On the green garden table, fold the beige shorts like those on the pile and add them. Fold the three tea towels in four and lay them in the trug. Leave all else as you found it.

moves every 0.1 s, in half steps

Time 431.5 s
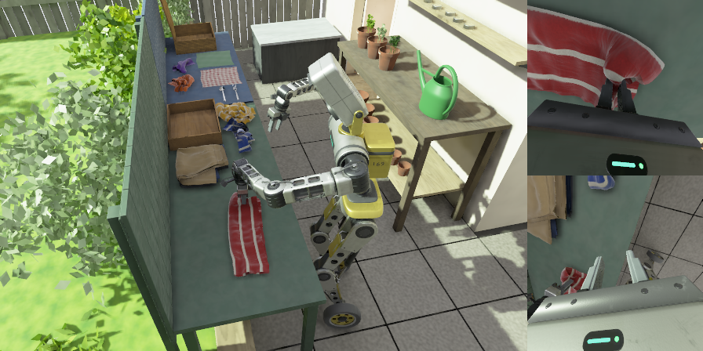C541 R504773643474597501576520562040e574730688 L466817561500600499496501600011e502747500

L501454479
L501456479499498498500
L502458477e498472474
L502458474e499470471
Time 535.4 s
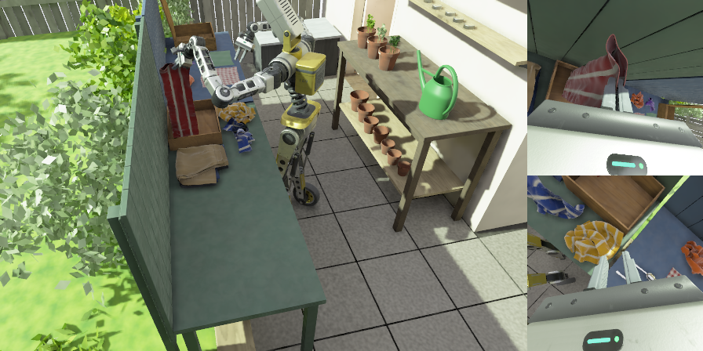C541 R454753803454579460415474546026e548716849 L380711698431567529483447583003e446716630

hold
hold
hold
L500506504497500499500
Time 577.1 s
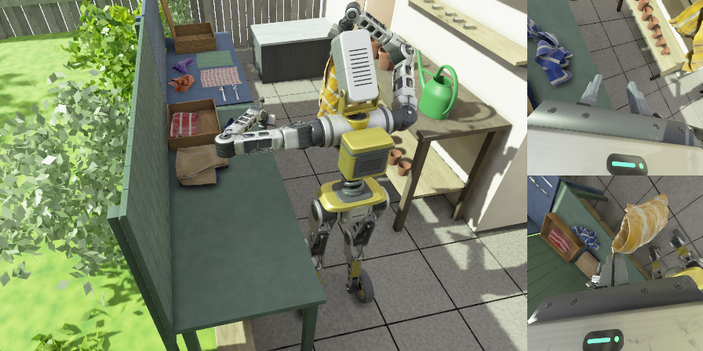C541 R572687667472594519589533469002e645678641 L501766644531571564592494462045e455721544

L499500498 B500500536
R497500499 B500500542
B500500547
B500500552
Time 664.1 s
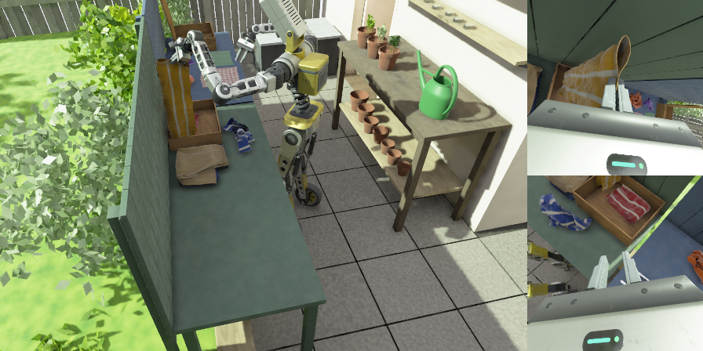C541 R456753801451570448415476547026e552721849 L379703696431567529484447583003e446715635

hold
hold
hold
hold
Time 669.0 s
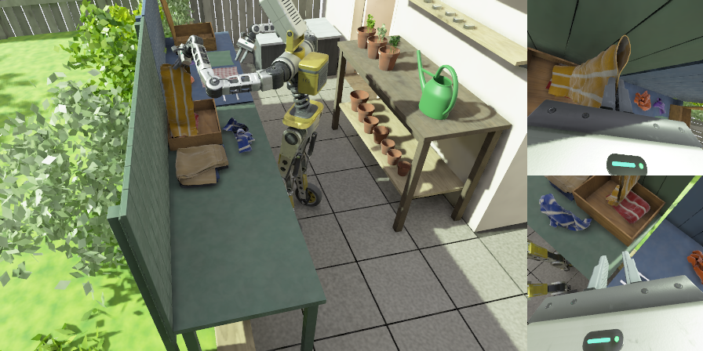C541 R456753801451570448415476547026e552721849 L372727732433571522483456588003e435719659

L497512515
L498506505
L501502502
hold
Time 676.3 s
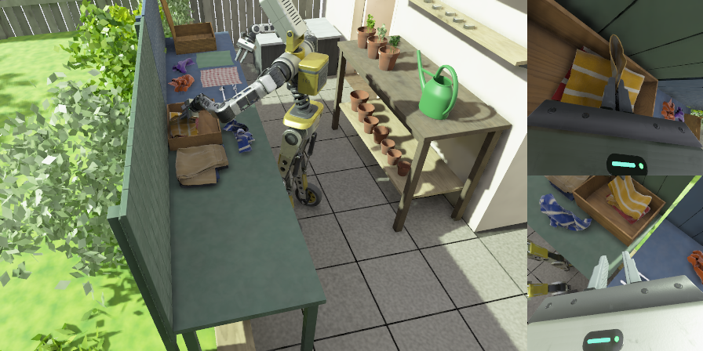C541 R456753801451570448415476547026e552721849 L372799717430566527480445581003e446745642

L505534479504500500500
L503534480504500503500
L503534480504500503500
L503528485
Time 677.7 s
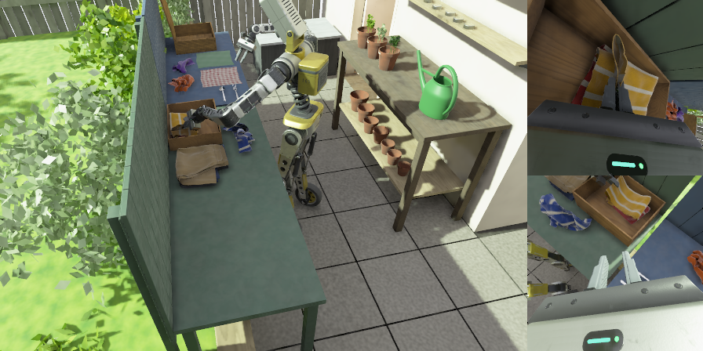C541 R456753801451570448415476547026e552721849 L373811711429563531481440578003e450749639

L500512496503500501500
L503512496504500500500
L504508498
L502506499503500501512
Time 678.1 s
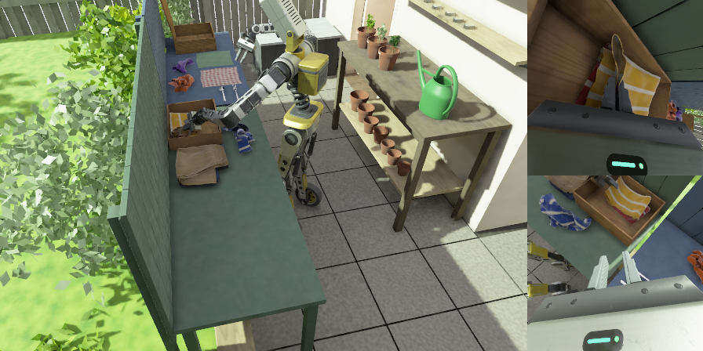C541 R456753801451570448415476547026e552721849 L374813710429562532481439577003e451750638

L499500503
L498496505500500500512e494496505
L497494508e494494505
L499496507e496498505
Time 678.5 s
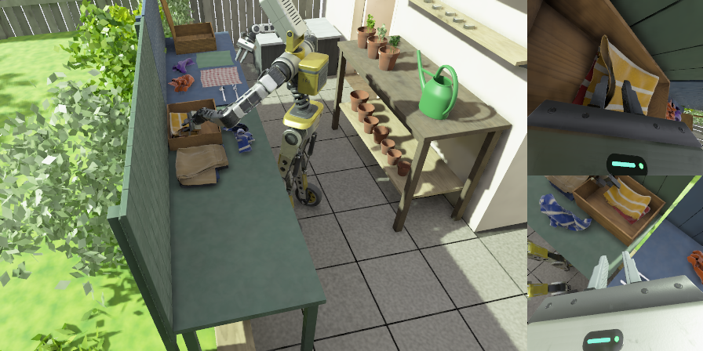C541 R456753801451570448415476547026e552721849 L373812711428562532481438576026e451750639

Le498500501
L500498500
L503498489497500499500
L507496478492500497500
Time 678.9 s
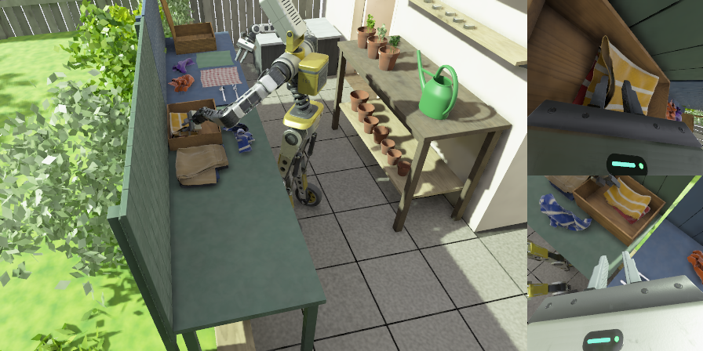C541 R456753801451570448415476547026e552721849 L374812710429563531481440577026e450749639

L507492470485500497500
L508488467480500497500
L507480470478500496500
L507474470477498494500
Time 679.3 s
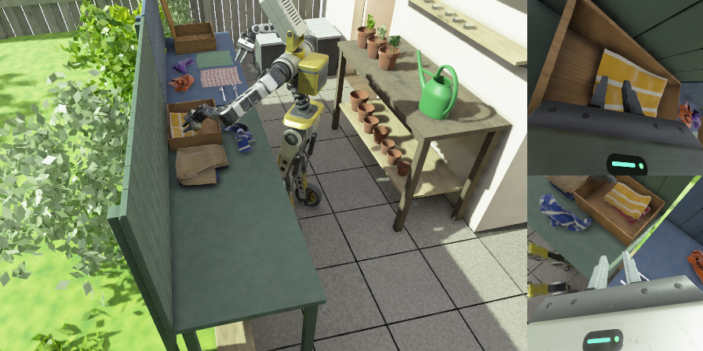C541 R456753801451570448415476547026e552721848 L375808704431569521479452585026e450745636

L505462475479498495500
L506452481482500496500
L503444487488500495500
L501438493494500496500
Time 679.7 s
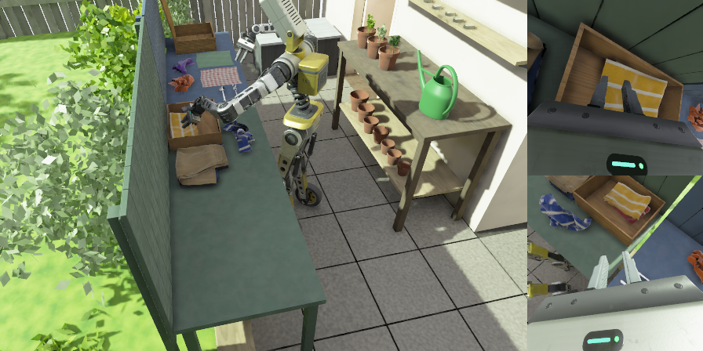C541 R456753801451570448415476547026e552721848 L376798700433573513477463590026e450739633

L501434497e499468489
L500436500
L500460500
hold
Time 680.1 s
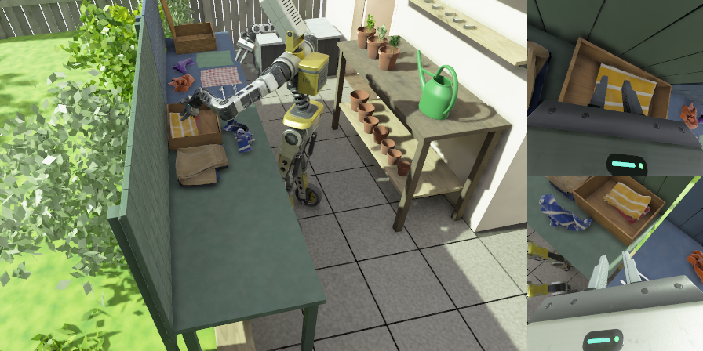C541 R456753801451570448415476547026e552721848 L377787699433573513477464590026e450734631

hold
hold
L506492504498506501509
L513482504497514504500
L522470507496524505500
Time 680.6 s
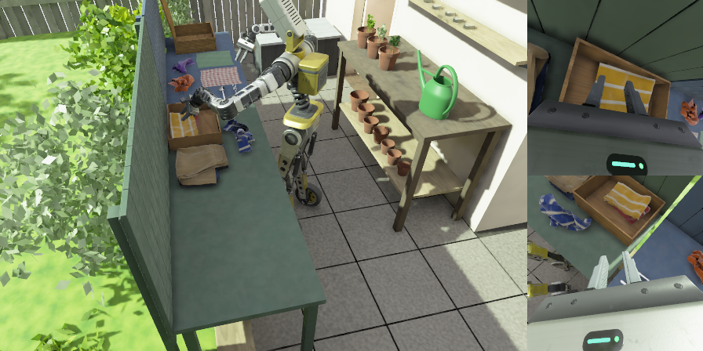C541 R456753801451570448415476547026e552721849 L378785700433573515482464592035e451733630

L527466509494530505500
L531464511494532505500
L533466512494532505500
L533468512495534507500
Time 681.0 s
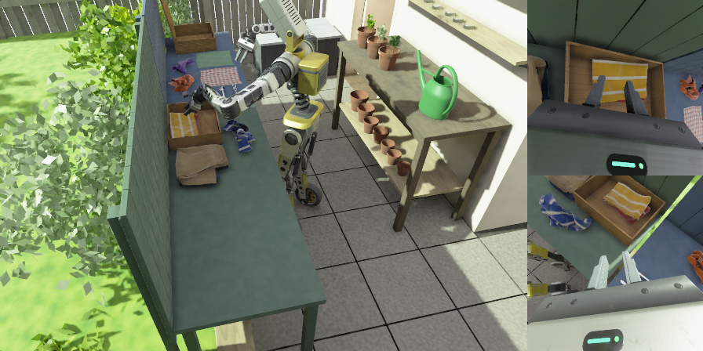C541 R456753801451570448415476547026e552721849 L384778702435571527505468595035e455729625

L533472512495534507510
L534478514494532505500
L535482516494532505500
L537484515494532505500
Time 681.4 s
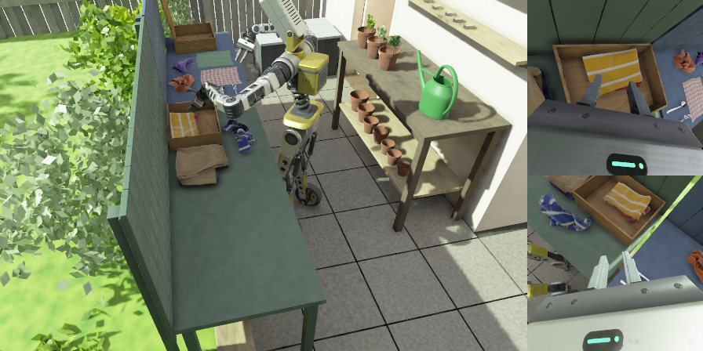C541 R456753801451570448415476547026e552721849 L392772705440569540530473592045e459725620

L537486515494532505500
L538486517494534505500
L539488518495534507500
L540488520495532507500
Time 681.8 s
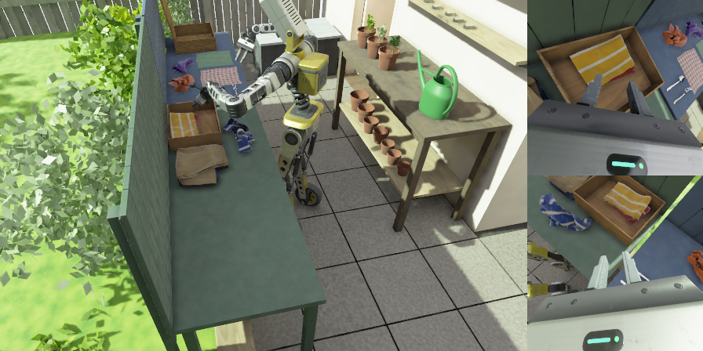C541 R456753801451570448415476547026e552721849 L400769709448569551553479582045e462723617

L540490520494532505500
L540490520494532505500
L541492519494534505500
L542492521494534505500
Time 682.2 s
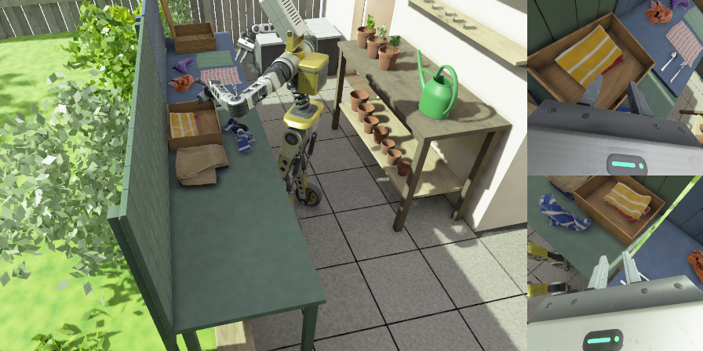C541 R456753801451570448415476547026e552721849 L409767713458569559572486568045e464722616

L543494523495532507500
L544496525495532507500
L543498523494532505500
L536498517496526505500
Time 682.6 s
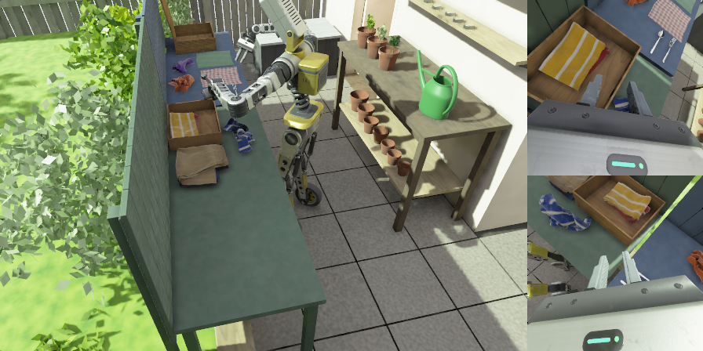C541 R456753801451570448415476547026e552721849 L418766718470570565587492549045e464722616

L525500514495520503500
L513500507
L504500503
hold
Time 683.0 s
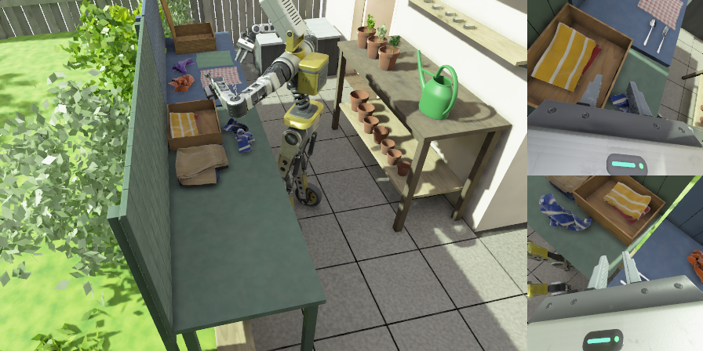C541 R456753801451570448415476547026e552721849 L422766720475571566591494541045e463722617

hold
B500500497
B498500490
B497500480
B495500469
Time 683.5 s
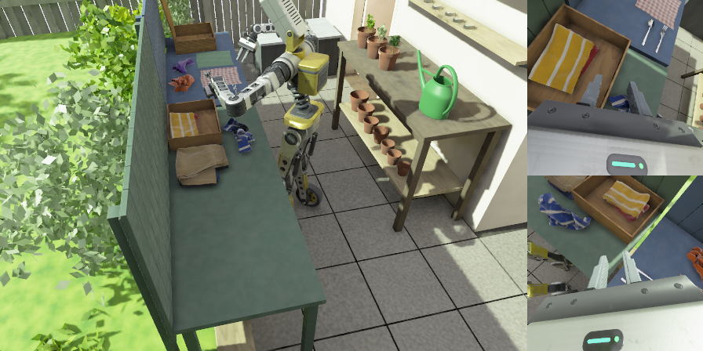C541 R459753803450570449417476550026e556721848 L422766723477571566592494539045e460722619

R501500502 L501500502 B493500459
B492500449
R503500501 L501498502501502502500 B491501441
R503500501 B489501434
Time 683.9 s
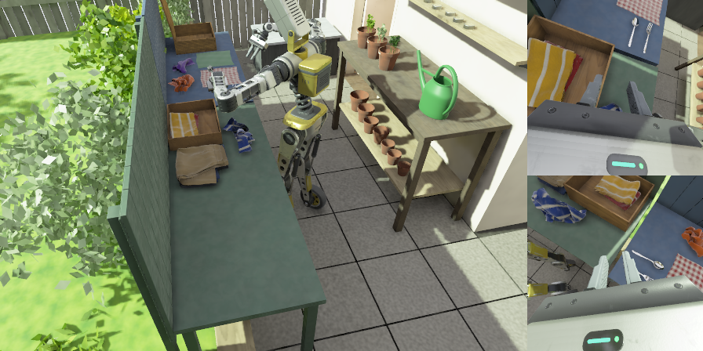C541 R475753813443570457425476561026e578721843 L427766739487571569597494524045e449722631

L500500500 B488501429
B488501425
L501500502 B488501422
B488501420
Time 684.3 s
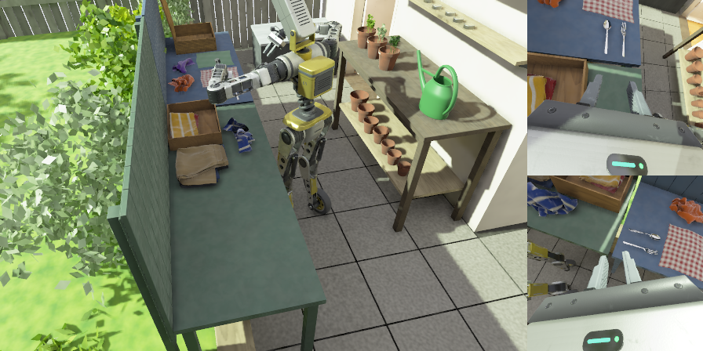C541 R502753824435570471440476577026e609721829 L439766762503571571600495502045e436722651

B488501420
B488501422
R500500500 B488500426
B489500431
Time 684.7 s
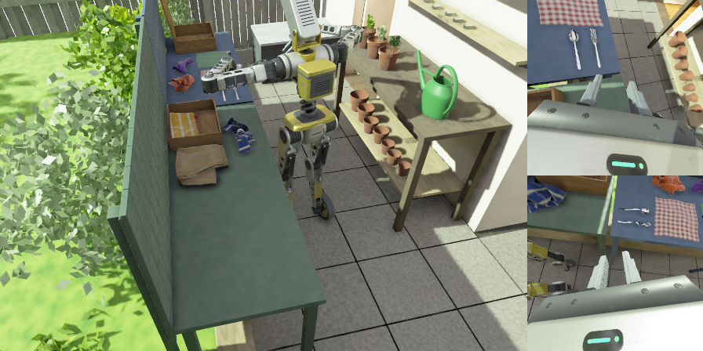C541 R532753828430570487460476588026e637721808 L456766783519571568597495478045e427722676

B490501437
L499500498 B491501444
R497500499 B492500452
B494500461
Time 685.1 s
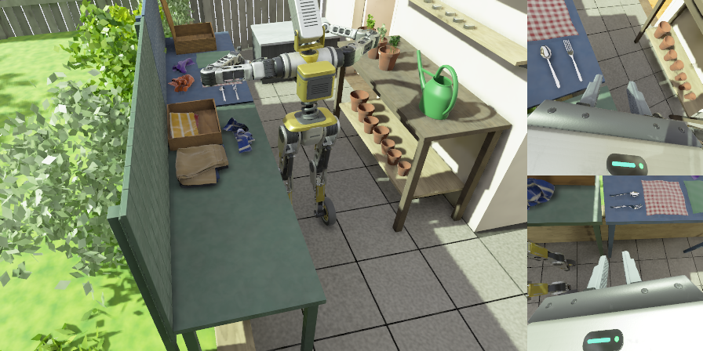C541 R554753826428570500476476594026e654721789 L471766795530571564592495462045e425722694

L500500500 B495500471
B497500482
R496500500 L496500497499498498500
L497500499 B497500499
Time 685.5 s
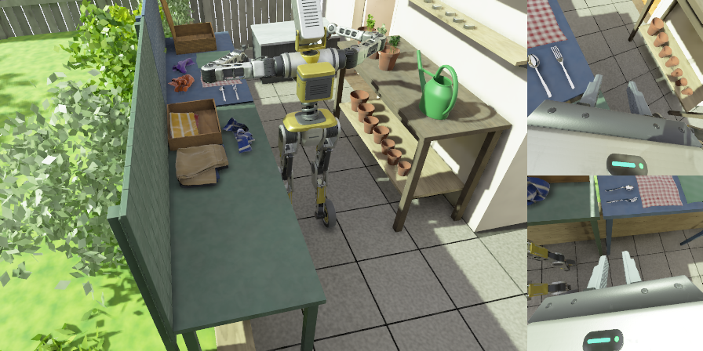C541 R561753824428570504482476595026e659721781 L477766798534571562590494457045e425722701

L498502501500500500500 B490500501
B482500500
B474500500
B467500499
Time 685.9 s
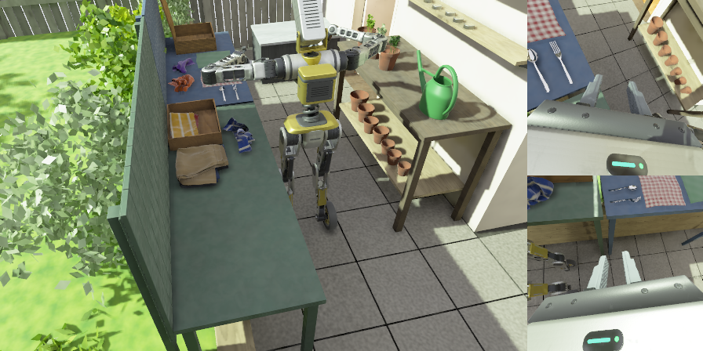C541 R562753818429570504481476595026e660721775 L478766791534571562590494457045e426722694

B461500499
B455500500
B449500500
B444500500
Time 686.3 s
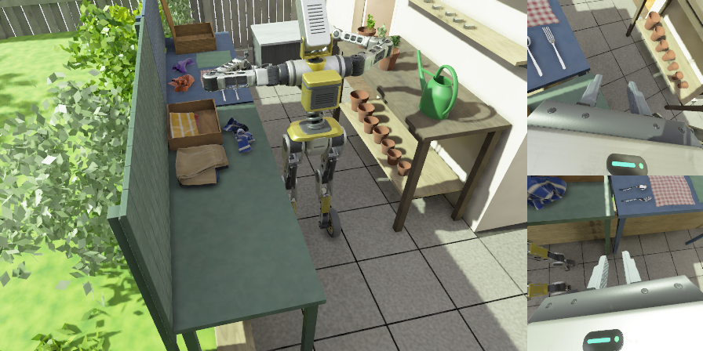C541 R566754799429570504482476595026e664721756 L482766773534571562590494457045e430722675

B439500499
B436500499
B433500499
B431500500
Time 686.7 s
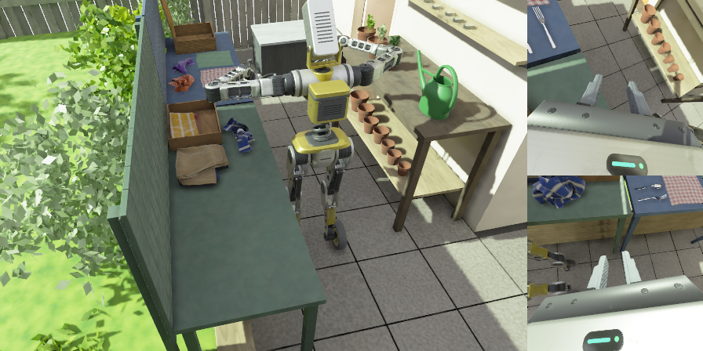C541 R572753772429570504482476595026e670721729 L488766746534571562590494457045e435722648

B429500500
B428500499
B427500499
B428500499
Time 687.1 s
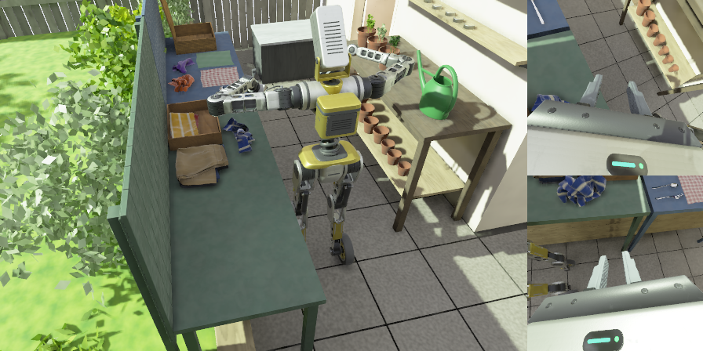C541 R578753741429570504482476595026e676721698 L494766715534571562590494456045e441722618

B430500499
B433500499
B436500500
B440500500
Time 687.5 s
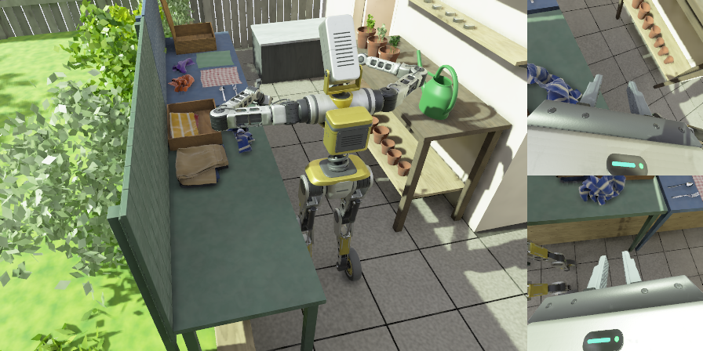C541 R584753712429570504482476595026e682721669 L499766686535571562590494456045e447722589

B444500500
B449500499
B454500499
B460500500
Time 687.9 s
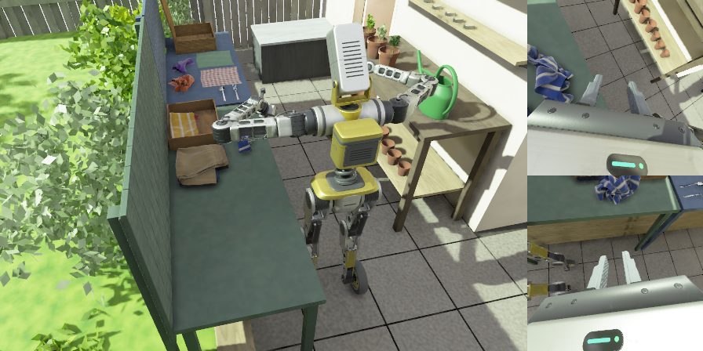C541 R588753690429570505482476595026e686721646 L504766664535571562590494456045e451722567

B467500500
B475500500
B482500500
B489500500
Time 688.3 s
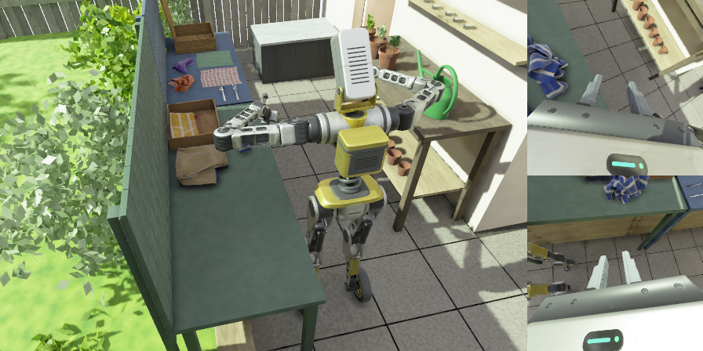C541 R590753678429570505482476595026e688721635 L506766653535571562590494456045e453722556

hold
hold
hold
hold
